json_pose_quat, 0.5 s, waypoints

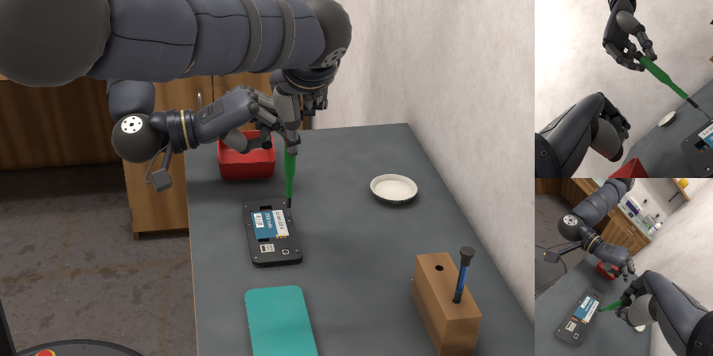R 483 -84 1023, 6 3 -100, -22 97 2, 1, tips 16 37 124, 15 61 125, 7 45 63, -10 43 56, -22 42 51. L 474 34 961, 83 26 -49, -51 2 -86, 0, tips 21 -44 81, 17 -48 124, 6 -44 74, -10 -40 66, -23 -38 60. Base. Camera 509 -868 1489, -6 83 -56, 100 7 -1
{"right": {"position": [0.483, -0.084, 1.023], "rotation": [0.030, -0.113, 0.993, 0.014], "gripper": 0.001, "thumb": [0.016, 0.037, 0.124], "index": [0.015, 0.061, 0.125], "middle": [0.007, 0.045, 0.063], "ring": [-0.010, 0.043, 0.056], "little": [-0.022, 0.042, 0.051]}, "left": {"position": [0.474, 0.034, 0.961], "rotation": [0.430, -0.649, 0.570, -0.264], "gripper": 0.000, "thumb": [0.021, -0.044, 0.081], "index": [0.017, -0.048, 0.124], "middle": [0.006, -0.044, 0.074], "ring": [-0.010, -0.040, 0.066], "little": [-0.023, -0.038, 0.060]}, "base": [0.000, 0.000, 0.000]}

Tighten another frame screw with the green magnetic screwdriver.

{"right": {"position": [0.484, -0.081, 1.024], "rotation": [0.015, -0.597, 0.802, 0.029], "gripper": 0.000, "thumb": [0.018, 0.055, 0.118], "index": [0.018, 0.044, 0.119], "ring": [-0.010, 0.042, 0.056], "little": [-0.021, 0.041, 0.051]}, "left": {"index": [0.017, -0.048, 0.125], "middle": [0.006, -0.044, 0.075]}}
